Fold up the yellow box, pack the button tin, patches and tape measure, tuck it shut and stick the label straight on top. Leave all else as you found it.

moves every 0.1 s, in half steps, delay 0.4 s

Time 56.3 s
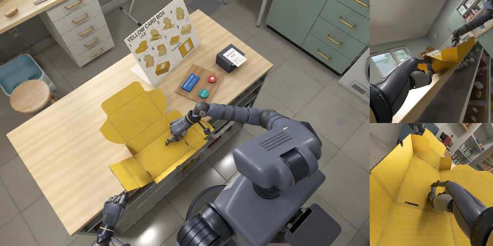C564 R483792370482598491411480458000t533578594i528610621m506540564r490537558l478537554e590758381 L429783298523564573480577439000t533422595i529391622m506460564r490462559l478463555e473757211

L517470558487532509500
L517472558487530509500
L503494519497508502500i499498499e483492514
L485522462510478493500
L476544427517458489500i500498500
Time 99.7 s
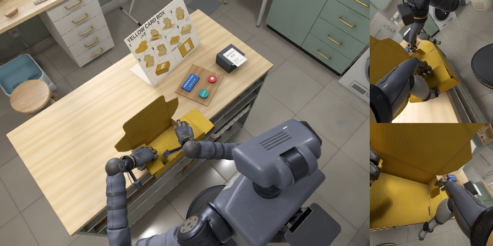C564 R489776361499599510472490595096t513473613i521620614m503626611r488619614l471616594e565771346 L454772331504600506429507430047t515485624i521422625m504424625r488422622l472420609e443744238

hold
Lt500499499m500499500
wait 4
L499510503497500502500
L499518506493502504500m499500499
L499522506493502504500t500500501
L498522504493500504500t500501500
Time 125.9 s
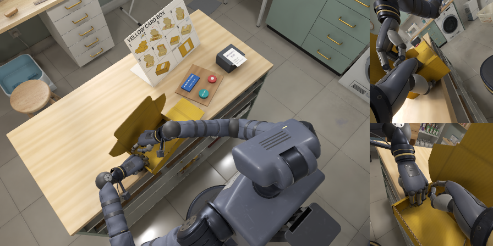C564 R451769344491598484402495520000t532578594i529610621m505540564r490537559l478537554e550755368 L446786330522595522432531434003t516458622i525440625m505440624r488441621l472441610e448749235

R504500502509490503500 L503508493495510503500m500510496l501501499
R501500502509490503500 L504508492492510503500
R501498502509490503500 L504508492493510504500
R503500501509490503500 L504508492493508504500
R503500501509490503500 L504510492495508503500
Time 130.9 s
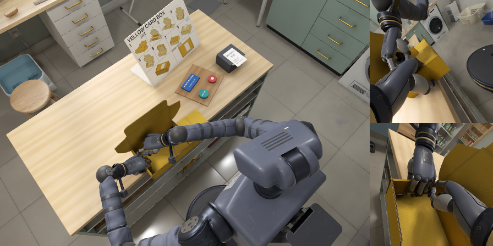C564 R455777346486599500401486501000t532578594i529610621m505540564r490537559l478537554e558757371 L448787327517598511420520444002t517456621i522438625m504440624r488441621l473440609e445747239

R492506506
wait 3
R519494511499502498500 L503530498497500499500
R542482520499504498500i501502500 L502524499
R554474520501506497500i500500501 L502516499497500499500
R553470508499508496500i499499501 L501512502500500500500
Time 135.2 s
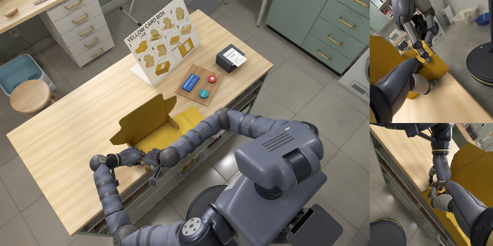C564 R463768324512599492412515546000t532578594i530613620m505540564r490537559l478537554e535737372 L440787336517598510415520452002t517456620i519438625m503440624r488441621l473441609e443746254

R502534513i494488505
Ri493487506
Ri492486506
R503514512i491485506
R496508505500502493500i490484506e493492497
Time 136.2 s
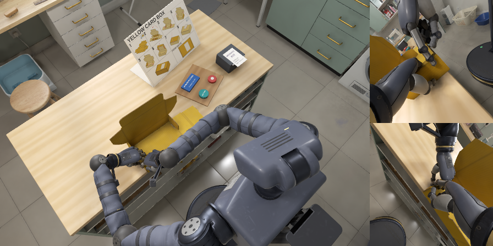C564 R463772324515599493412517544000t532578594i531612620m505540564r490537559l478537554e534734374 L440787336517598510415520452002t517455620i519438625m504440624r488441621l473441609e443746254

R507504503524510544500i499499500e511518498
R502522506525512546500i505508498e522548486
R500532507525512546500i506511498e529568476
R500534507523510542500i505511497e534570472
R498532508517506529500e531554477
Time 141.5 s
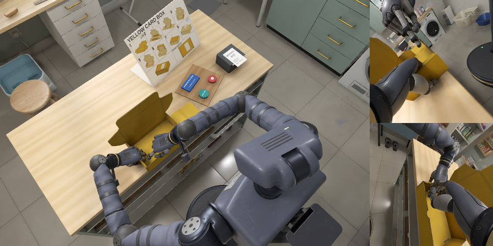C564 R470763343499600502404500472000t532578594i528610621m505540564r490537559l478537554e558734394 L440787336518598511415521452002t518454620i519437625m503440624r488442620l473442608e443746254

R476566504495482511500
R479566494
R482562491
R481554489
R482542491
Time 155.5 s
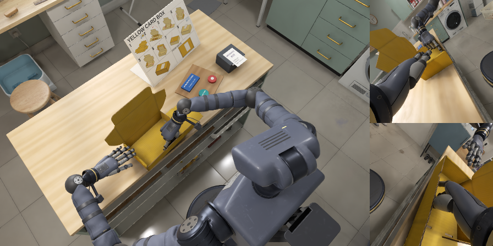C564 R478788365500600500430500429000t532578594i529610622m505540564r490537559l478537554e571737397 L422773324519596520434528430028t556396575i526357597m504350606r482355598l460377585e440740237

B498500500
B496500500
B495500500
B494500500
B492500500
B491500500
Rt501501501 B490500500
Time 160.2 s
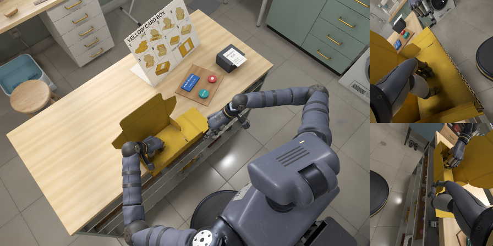C564 R531782375500600500408500461000t533578594i529610622m505540564r490537559l478537554e630723391 L460787348497600498429496429034t515479624i521431624m504429624r488427622l473425609e452747258

R497500502
Li500491502m501497502
Li500490502
hold
Li500489501
R494500506 L499520498m500498501
R480492525 Li499489501
R465486545500498500500 Li499489501
R453488548500494500500 Li499488501
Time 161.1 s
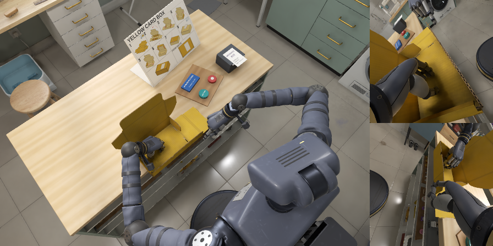C564 R531781375500600500408500461000t533578594i529610622m505540564r490537559l478537554e630723391 L459787348497600498429497429035t515479625i521430625m504427625r488427622l473425609e452747258

R448496544500490500500
R441498534500486500500 Li500488502
R434498524500486500500
R432498509500484500500
R433500496500480500500i499501499 Li500488501
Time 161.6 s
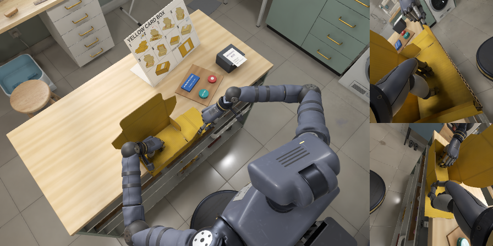C564 R521779384500600500410500457000t533578594i529610622m505540564r490537559l478537554e620726393 L459787348497600498429497429036t515479625i521429625m504427625r488427622l473425609e452747258

R436502483500476500500e426504504
R439502473500474500500 Li501488501m499499501
R449502462500472500500i500502499
R460502450500472500500 Li501487502
R476504442500472500500
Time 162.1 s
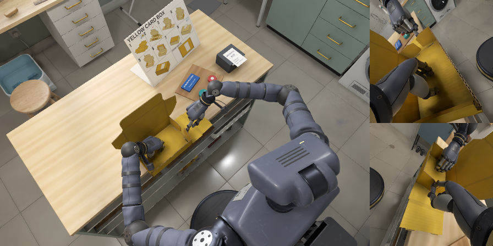C564 R504778385500600499419500441000t533578594i528609622m505540564r490537559l478537554e600729395 L459786348497600498429497429037t515479625i521428625m504427625r488427622l473425609e452747258

R490504444500474500500i500501500
R497504466500484500500 Li501487501
R501502494500496500500
R507496532498514501500i501501500 Lm500500501
R514484558497530502500 Lm500500501
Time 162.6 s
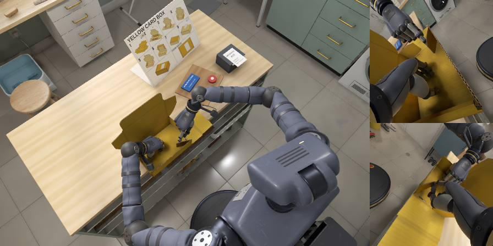C564 R495779371500600500438500422000t533578594i528610621m505540564r490537559l478537554e586731393 L459786348497600498429497429037t515479625i521428626m504427626r488427622l473425609e452747258

R541462555494538506500 Lm500501500
R568448537491540511500
R579462522487540520500e638482498 Li500486501
R578490516483538528500i500499500e645486481
R574512514482534534500
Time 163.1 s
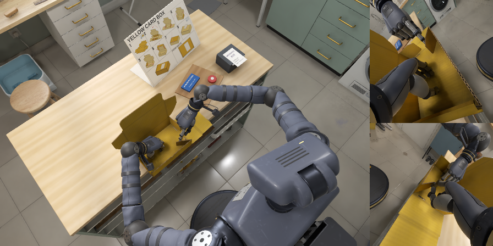C564 R499774378498600498426497433000t533578594i529610621m505540564r490537559l478537554e595729395 L459786348497600498429497429036t515479625i521428626m504427626r488427622l473425609e452747258

R570524511484532537500
R565528507484530537500
R560528508484528534500
R543524510491522523500e558492464
R517514508
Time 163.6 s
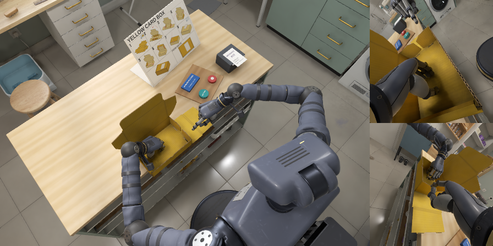C564 R520771381469594489413467464000t533578594i529609621m505540564r490537559l478537554e632725389 L459786348497600498429497429036t515479625i521428625m504427626r488427622l473425609e452747258

R501506504498502501500
Li501485501
Lm500501500
R504514499498504508500 Li500485500
R514534496498510518500 Lm500501499
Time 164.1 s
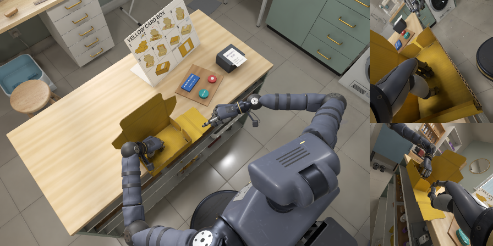C564 R528775382451587489416450480000t533578594i529609621m505540564r490537559l478537554e646724381 L459786348497600498429497429037t515479625i521428625m504427626r488427622l473425609e452747258

R522548493497514524500e529566431
R523550492496514527500e525580411
R528560491498518533500e517604376
R537578490497524543500e497622336 Li501488502
R535590491497526543500e466616333 Lm501500501
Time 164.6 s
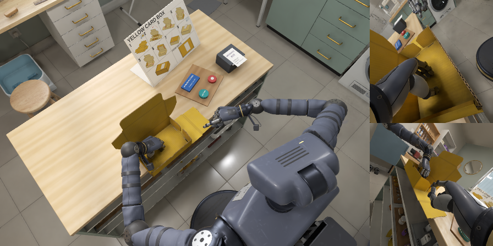C564 R531780381441580491421440487000t533578594i529609621m505540564r490537559l478537554e650732372 L459787348497600498429497429037t515479625i521426625m504428625r488427622l473425609e452747258

R519592500499522532500e435594373 Lm500500501
R497584509500514519500e418574420
R479570519501508512500e412558458
R469550530500504507500e419544486 Li501489502
R463522539e438528512 Lm500499500
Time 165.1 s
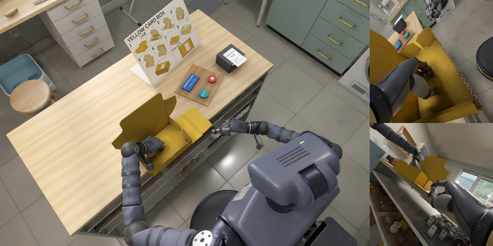C564 R538800380417555504445417502000t533578594i529609621m505540564r490537559l478537554e645760335 L459786348497600498429497429037t515479625i521426625m504428625r488427622l473425609e452747258

R465500538499500498500e466512525
R475482528 Li500489501
R485466517499498496500
R491448511499494496500
R492438506500488493500
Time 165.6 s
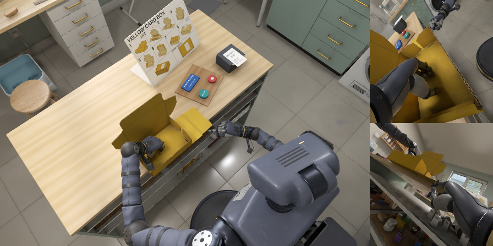C564 R531810387413549507451413504000t533578594i529609621m505540564r490537559l478537554e626771332 L459786348497600498429497429037t515479625i521427626m504427625r488427622l473425609e452747258

R488434503499484488500i500501500e540468550
R482434502499480488500e534464566
R474436500499474488500
R466440499500470486500i500502499 Li501489500
R458442499502468484500
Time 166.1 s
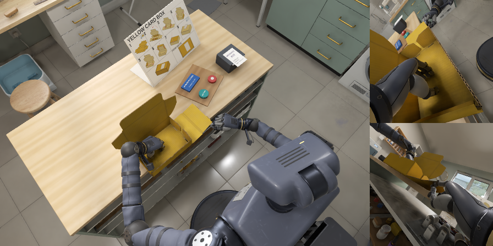C564 R528795389416555500445416500000t533578594i529609622m505540564r490537559l478537554e633766340 L459786348497600498429497429037t515479625i521427626m504427625r488427622l473425609e452747258

R454448499503466486500i500503499
R450452497503462486500
R445458496504460485500i500504499
R441462494507462486500e423470572
R438466490509464484500i500503499 Li500490502
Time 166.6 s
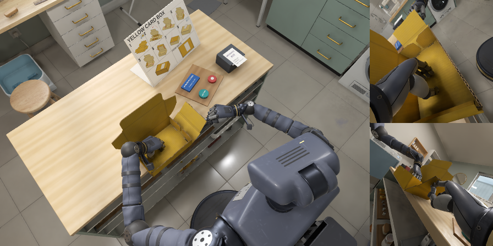C564 R519779388427565479437424481000t533578594i529608622m505540564r490537559l478537554e632756363 L459787348497600498429497429037t515479625i521427625m504427625r488427622l473425609e452747258

R436470490509464484500i500503498 Lm500500501
R447476492508470487500i500503498
R472488497i500502499
Ri500499500
R499502503500500500500
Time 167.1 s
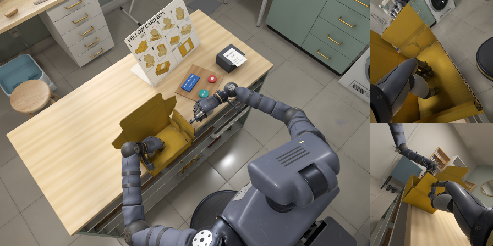C564 R504769384449577461439436454000t533578594i529612621m505540564r490537559l478537554e610748381 L459786348497600498429497429037t515479625i521427625m504427625r488427622l473425609e452747258

Ri500498501 Lm500501500
Ri500499501
Ri500498501
hold
R497504502
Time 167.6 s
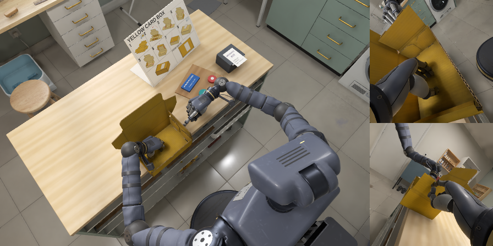C564 R501768384454579459441438448000t533578594i529612620m505540564r490537559l478537554e605747384 L459786348497600498429497429037t515479625i521428625m504428625r488427622l473425609e452747258

Ri500499500
hold
hold
Rt500499502i500501500
Rt499487515i498500501m500498510r500499503l501500501 Lm499500500
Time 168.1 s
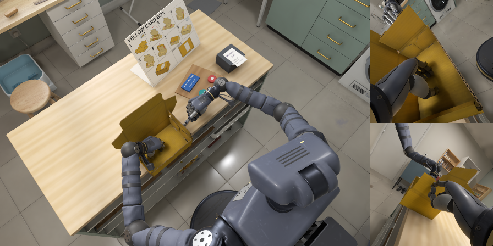C564 R501768384454579459441438448000t533578594i529609621m505540564r490537559l478537554e604747383 L459786348497600498429497429037t515479625i521427625m504428625r488427622l473425609e452747258

Rt494461529i496497502m500508538r500498525l502496512
Rt489434528i494495503m499536555r498521554l500504538
Rt487434515i495495503m501558546r496554557l496536551 Lm500499500
Rt487449500i497499501m499555521r498563533l489567532
Rt492472496i498500500m498528504l496555510 Lm501499500
Ri498502499m499514499r501519498l501529494 Li501490501m501500500
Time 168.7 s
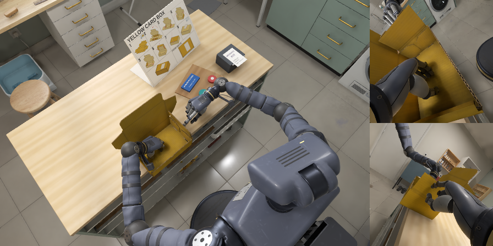C564 R501768384454579460441438448023t528540623i525607623m505549604r490536590l482534572e604747383 L459786348497600498429497429037t515479625i521427625m503428625r488427622l473425609e452747258

Rr500511498l501510495
Rt500501500i499500500m500501500r500505499l501505497
R497508499502498499500m500499500 L501522497
R498514497502496496500t500503501i501499500m500498500r500497500 L501524497
R496516493504496495500i501498501m500498500r500498500l500497502 L499526496
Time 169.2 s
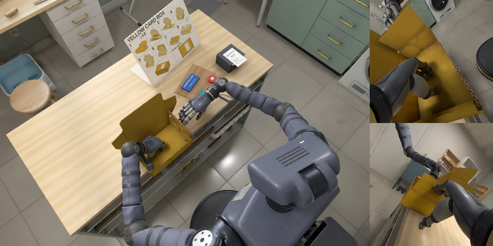C564 R501768384454579460441438448096t515488623i520604625m504605625r488603622l472600604e604747383 L459786348497600498429497429037t515479625i521427625m504427625r488427622l473425609e452747258

R493514493504496495500t499502501i501498501m500498500r500498500l500501500 L498528497
R492510491504498495500l500498501 Lm499500500
R487506492506500494500t500503500i500498500m500498500r500497500l500501500
R484502491508500490500t500507501l500498501
R483500489509500489500t500520503i500492502m500495501r500496500l500496502 Li500489502
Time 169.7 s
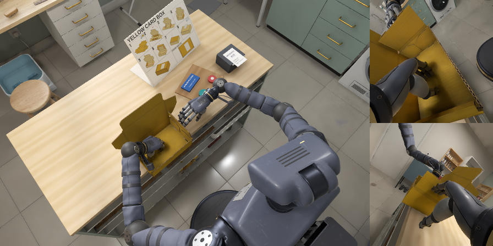C564 R500771382457581460441441445096t515491624i521602625m504602625r488602622l472602604e603747384 L459787348498600499429497429036t515479625i521428625m504428625r488427622l473425609e452747258

R483502489509500489500t501532501i500487502m500491501l500496502 Lm500499501
R483504489511500488500t502541496i499481501m500489500
R487504494508500490500t502530494i499483500m500490499
R492506498t499477499i501501497m500497500r500488500l500496502 Lm501499500
Rt498465501i501512496m500503500r500494500 Li500488502
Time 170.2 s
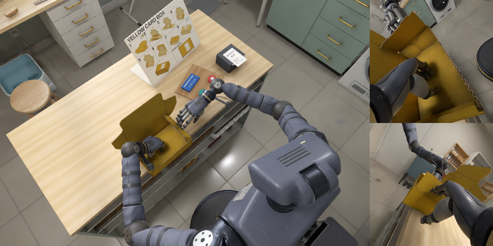C564 R498770380463586466437449441066t515512627i521592628m504595626r488598621l472598606e601745385 L460787348498600499429497429036t515479625i521428625m503428625r488427622l473425609e452747258

Rt499465500i501518497m500510500r500501500l500501500
Ri500517499m499512500r500507500
R494506499i500516499m499512500
Rt500498500i500513498m499509500
hold
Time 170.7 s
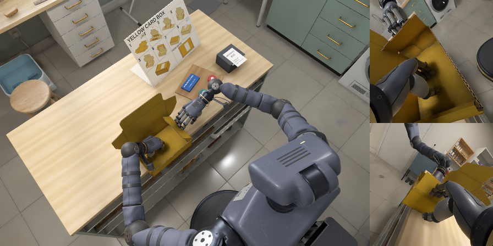C564 R497770379466589469435454440068t515504625i521586625m504589625r488592621l472595607e600744386 L460786349498600499429498429036t515479625i521429626m504427625r488427622l473425609e452747258

Rm500505500 Li500487501
Rt500503500i500496501m500502500r500498500l500499500
R491504497504500495500t500505501i500492502m500499500 Li500486501
R487504492508498490500t500516501i500487502m500495500r500495500l500498501
R486506493510498486500t501527499i500482502m500492500 L498528497
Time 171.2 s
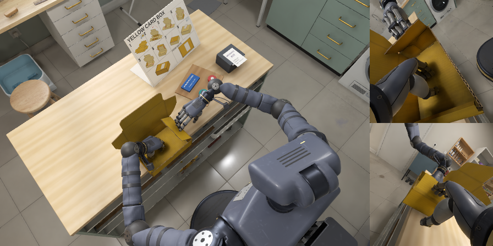C564 R497770379466589469435454440088t515497624i521604624m504597625r488597622l472596607e600744386 L460786348498600499429498429036t515479625i521428626m504427625r488427622l473425609e452747258

R486508493512500485500t502536495i500477501m501489500r500496500l500499500e486482514
R487508494512500485500t500492499i500496499m500496500r500496500l500498501e486480514 Li501487501
R491510497512500485500t499483501i500497499m500496501r500493500l500496501
R491512497514500486500t499481501i500501499m500499500r500496500
R489510495514500486500t499497500i500498500
